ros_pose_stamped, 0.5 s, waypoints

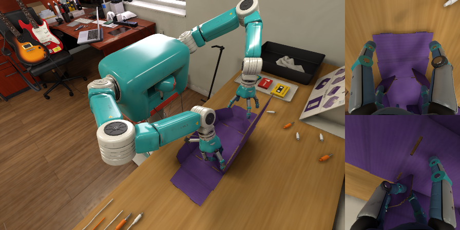R 515 -117 42, 39 -4 -92, 31 95 9, 0, tips 0 2 115, 72 0 124, 0 12 121, -47 0 123. L 466 200 68, 12 -10 -99, 70 72 1, 126, tips 0 73 123, 73 0 123, 0 -73 123, -72 0 123. Base. Camera 642 -446 672, -50 47 -73, 73 68 -6
right_pose: {position: {x: 0.5151, y: -0.1170, z: 0.0417}, orientation: {x: 0.163, y: 0.967, z: 0.013, w: 0.198}}
right_gripper: {position: 0.0000}
right_thumb: {thumb_x: 0.0000, thumb_y: 0.0023, thumb_z: 0.1152}
right_index: {index_x: 0.0720, index_y: 0.0000, index_z: 0.1237}
right_middle: {middle_x: 0.0000, middle_y: 0.0124, middle_z: 0.1209}
right_ring: {ring_x: -0.0468, ring_y: 0.0000, ring_z: 0.1235}
left_pose: {position: {x: 0.4665, y: 0.1999, z: 0.0676}, orientation: {x: 0.374, y: 0.924, z: -0.023, w: 0.075}}
left_gripper: {position: 0.1261}
left_thumb: {thumb_x: 0.0000, thumb_y: 0.0727, thumb_z: 0.1232}
left_index: {index_x: 0.0727, index_y: 0.0000, index_z: 0.1230}
left_middle: {middle_x: 0.0000, middle_y: -0.0727, middle_z: 0.1232}
left_ring: {ring_x: -0.0724, ring_y: 0.0000, ring_z: 0.1232}
base: {forward: 0.0000, left: 0.0000, turn_left: 0.000}

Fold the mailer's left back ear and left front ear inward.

right_pose: {position: {x: 0.5166, y: -0.1190, z: 0.0247}, orientation: {x: 0.167, y: 0.963, z: 0.004, w: 0.212}}
right_thumb: {thumb_x: 0.0000, thumb_y: 0.0128, thumb_z: 0.1064}
right_index: {index_x: 0.0727, index_y: 0.0000, index_z: 0.1236}
right_middle: {middle_x: 0.0000, middle_y: -0.0055, middle_z: 0.1113}
right_ring: {ring_x: -0.0464, ring_y: 0.0000, ring_z: 0.1235}
left_pose: {position: {x: 0.4836, y: 0.1755, z: 0.0504}, orientation: {x: 0.369, y: 0.929, z: -0.008, w: 0.001}}
left_gripper: {position: 0.1256}
left_thumb: {thumb_x: 0.0000, thumb_y: 0.0726, thumb_z: 0.1232}
left_index: {index_x: 0.0728, index_y: 0.0000, index_z: 0.1230}
left_middle: {middle_x: 0.0000, middle_y: -0.0732, middle_z: 0.1234}
left_ring: {ring_x: -0.0734, ring_y: 0.0000, ring_z: 0.1227}
base: {forward: 0.0001, left: 0.0000, turn_left: 0.000}
